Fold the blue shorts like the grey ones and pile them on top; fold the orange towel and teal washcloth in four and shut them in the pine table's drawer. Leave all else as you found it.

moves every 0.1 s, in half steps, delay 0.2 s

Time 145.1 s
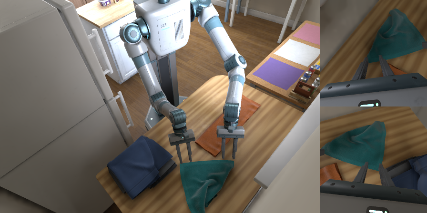C550 R504763368509588452402500481040e467744469 L561763371494585448401500511042e586702488

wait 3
R501514496 L500514494
R502530492 L500530487
R502544488 L498542480
R502546488 L497544482
R500540492 L498540487
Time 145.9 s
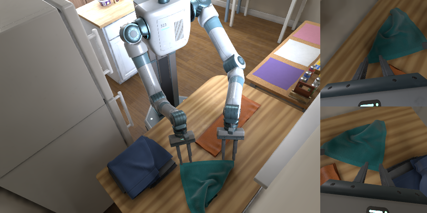C550 R505767367509588453402500481040e467744469 L561767369494585448401500511042e583702487

R501532498 L499532496
R499520502 L500520500
R499512502 L501512504
L501506504500500500497
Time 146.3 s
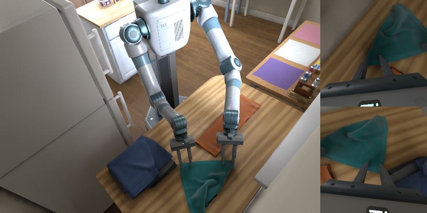C550 R505773366509588452402500481041e466745470 L560773367494585448401500511042e579703485

hold
hold
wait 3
R503506503502500501494 L499504504502500501496
R505506504502500501490 L495504503502500501490
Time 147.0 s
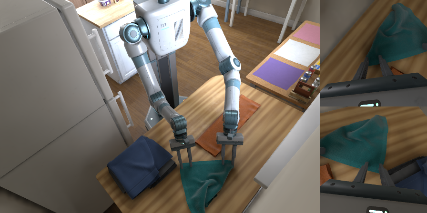C550 R505773366509587452402500481041e466745470 L560773367494585448401500511039e578703485

R507506504 L493504504
R507506504502500501493 L493504504500500500495
R509506505 L491504503
R509506505502500499495 L493504504500500500495
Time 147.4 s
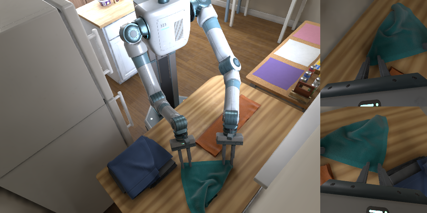C550 R505773366509587452402499481024e466744470 L560773367494585448401500512024e578703485

R510506503 L491504503
R510506503501500498494 L490504505502500501494
R510506503 L488504505
R511506505500500500493 L490504505502500501493
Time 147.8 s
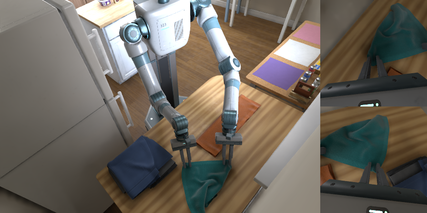C550 R507773366509588452402500481014e467744470 L559773367494585448401500511014e578703485

R515506507502500501493 L486504504500500500493
R517506507 L484504505
R515506507
hold
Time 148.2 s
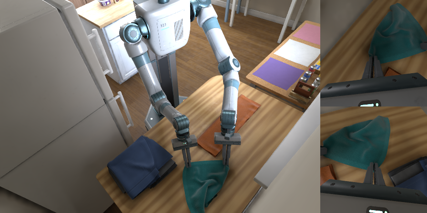C550 R508773366508587452402499482005e468744470 L557773367494585447401500511005e577704485

L495504503502500501500
L497504503
hold
hold
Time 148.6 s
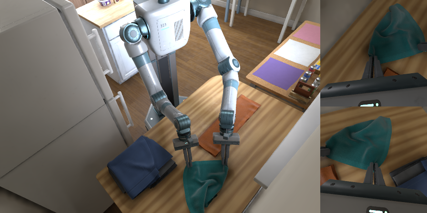C550 R509773366508587452402499482005e469744470 L556773367494585447401500511005e577704485

hold
R503500503 L499498504e497490495
R503488503e502484499 L499488504e497478495
R503474503e502468499 L499472504e497464495
R501454502e502454499 L499454504e497452497
R499438504e503446497 L499436504e499444498
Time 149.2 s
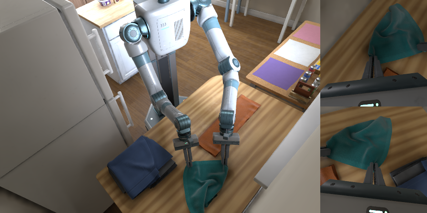C550 R510772366508588453402500482005e469742470 L556772367494585448401500511005e577702485

R499432504e504442495 L501430504e499440496
R499436502e502442494 L501434504e497440495
R499440502e501442496 L499440502e495442496
R499442502e501444496 L499444502e493442496
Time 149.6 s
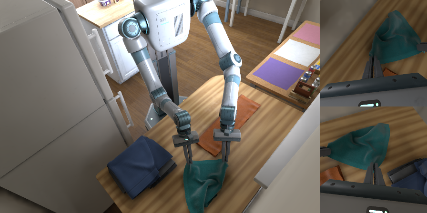C550 R509762367509588453402500481005e469733470 L556761367494585448401500511005e578693485

R499442502e501444496 L499442502e493444496
R501444502e501444498 L499444504e493444496
R501444502e501444498 L499444504e493444496
R501444502e501444498 L499446504e495444496
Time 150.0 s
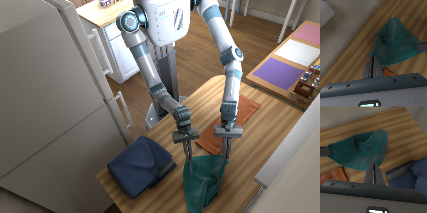C550 R509753366509588453402500481005e469724470 L556752367494585448401500511005e578684485

R499444502e501444496 L499444504e495444496
R499446502e501444498 L501444504e495444496
R499444502e502444499 L501442502e495442496
R499444502e502444499 L501444504e493442496
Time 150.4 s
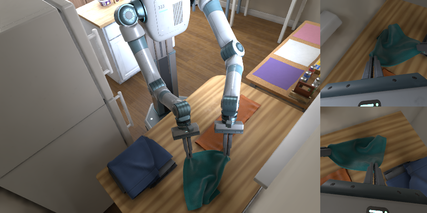C550 R509744366509588453402500481005e469715470 L556744367494585448401500511005e578675485

R499442502e503444497 L501442502e493442496
R499444502e501444496 L499444504e493444496
R501450502e501446498 L499450504e491444495
R501460504e498450501 L499460504e489448496
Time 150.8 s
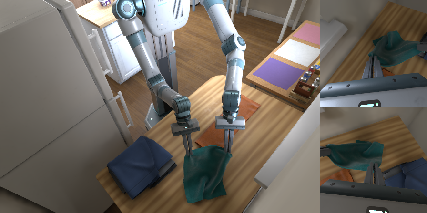C550 R509736366509588453402500481005e469709470 L556736367494585448401500511005e578668485

R499474504e498464499 L499474504e489464496
hold
R499494502
hold
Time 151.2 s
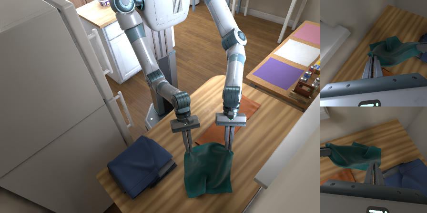C550 R509730367509588453402500482005e469701470 L556730367494585448401500511005e577660485

hold
hold
hold
hold
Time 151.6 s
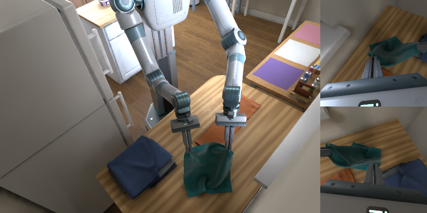C550 R509730366509588453402500481005e469700470 L556730367494585448401500511005e577660485

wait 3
R501494502 L501492502
R501478502498498499500 L501472504
R501458502 L502448507500498500500
R501430504496496499500 L502414513500496500500
R502410507494496498500 L502392520498494501500
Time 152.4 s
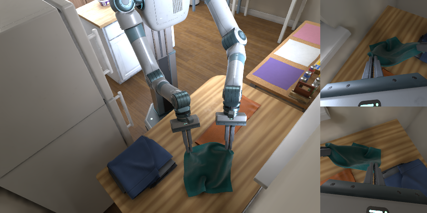C550 R510728366509588453402500481005e469700470 L556727367494585448401500511005e579659485

R501400511494494498500 L504386528498492501500
R502402513494494498500 L503392537498492501500
R504410516494494498500 L506406544498490499500
R505422518494494498500 L505422552498488499500e547488518
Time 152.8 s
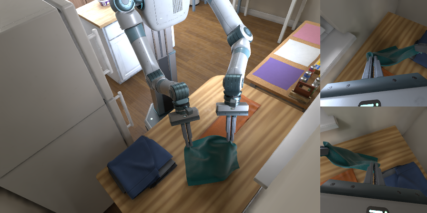C550 R510715367511586450402500478005e470699468 L556712370496585447400500508005e585657487

R504430526494490498500 L504436570498486499500e549500530
R505438539494486498500 L506446590498484499500
R505444560496482499500 L502454609498482501500
R507450580496480499500 L502460622498482501500
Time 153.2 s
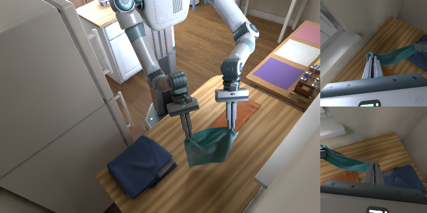C550 R511701371515584448404500473005e471697466 L557698381501584446400500500005e595656492

R509456595496480499500 L501470628496482501500
R509466601496480499500 L499482627498480499500
R509478599496480499500 L498492623498480499500
R508490597498478499500 L497496618498478499500
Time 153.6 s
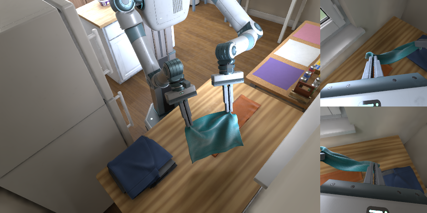C550 R512694385521583448407500462005e470700471 L558692400506582444401500489005e603662502

R509496593498476499500 L495500618500478500500e517534547
R509498595498474499500 L495500618500476500500e512532543
R511498595498474499500 L495502620500476500500e506532542
R511498593498474499500 L493502617500478500500
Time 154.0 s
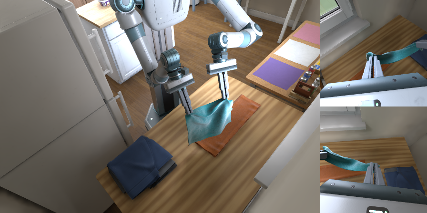C550 R513692398527582449412500452005e468703477 L558692417512582444402500479005e606667509

R510500583500478500500 L494500603500480500500
R507500565501482498500 L494500580500484500500
R504500541501488498500 L496500549
hold
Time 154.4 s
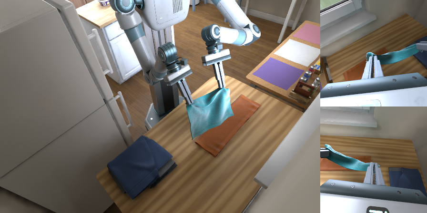C550 R515692413534581452419499441005e465706485 L557692435519581445406499467005e607673516

hold
L497500503
hold
hold
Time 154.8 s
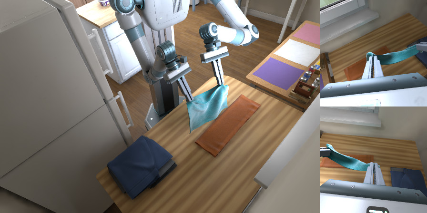C550 R516693416537581454422500438005e464707488 L557692439520582446407499464005e606675518

hold
hold
L498498501
hold
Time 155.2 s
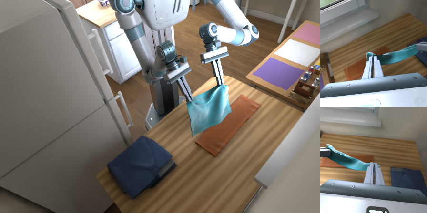C550 R516693416537581454422500438005e464707488 L557692440520582446407499464005e606675518

hold
hold
hold
hold
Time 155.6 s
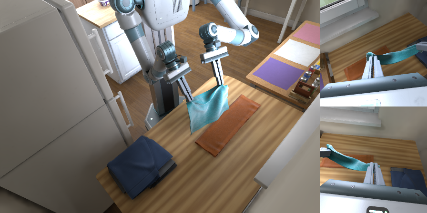C550 R516693416537581454422500438005e464707488 L556692439520582446407499464005e606675518

hold
hold
hold
hold
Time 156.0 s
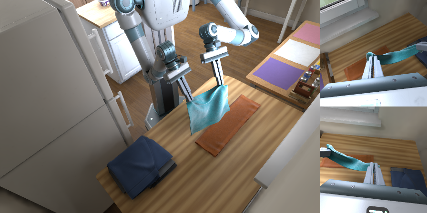C550 R516693416537581454422500438005e464707488 L556692439520582446407499464005e606675518

hold
hold
B494500504
B483501510
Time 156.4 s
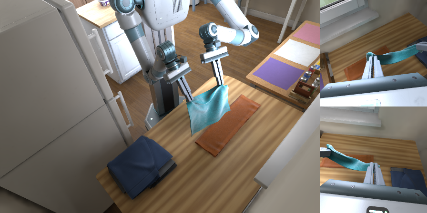C550 R516693416537581454422500438005e464707488 L556692439520582446407499464005e606675518

B469502518
B457502525
B447502531
B441502535
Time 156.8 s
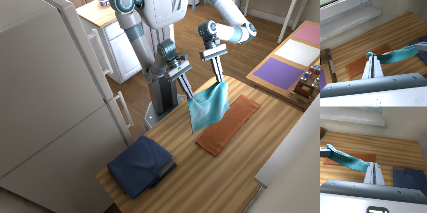C550 R518693428539581456425500434005e462707498 L557693453523582447409499460005e602675534

B438502537
B438502537
B440502536
B446502533
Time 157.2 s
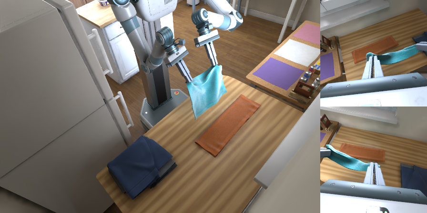C550 R518692453543581460432500427005e457707514 L555692482528581449413499451005e594675561

B455502528
B466502521
B478501513
hold
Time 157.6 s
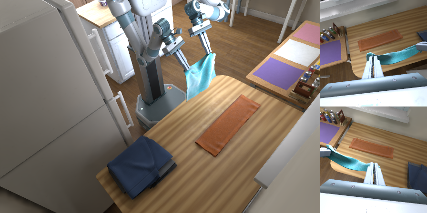C550 R517692478547581464439500421005e450707534 L551692510533581452418499443005e580675597

hold
hold
hold
hold
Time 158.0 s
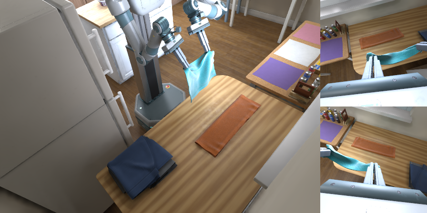C550 R517693478547581465440500420005e449707536 L551693511533582453419499442005e579675600

hold
hold
hold
hold
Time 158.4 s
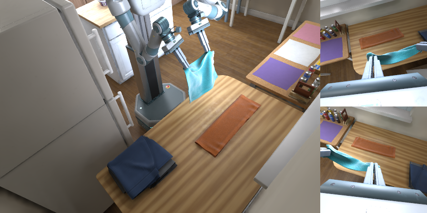C550 R517692480547581465440500420005e449707536 L550692512533581452419499442005e579675600

hold
hold
hold
hold
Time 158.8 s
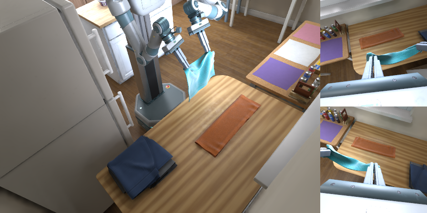C550 R517693479547581465440500420005e449707536 L551692512533582453419499442005e579675600

hold
hold
hold
hold
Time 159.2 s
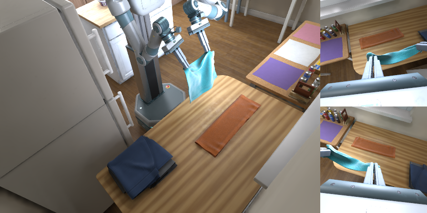C550 R517693479547581465440500420005e449707536 L550692512533582453419499442005e579675600

hold
hold
hold
hold
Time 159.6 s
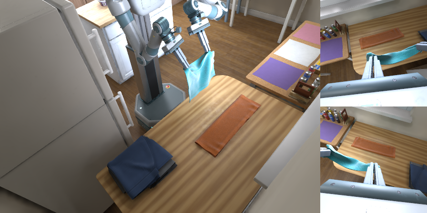C550 R517693479547581465440500420005e449707536 L550692512533582453419499442005e579675600

hold
hold
hold
hold
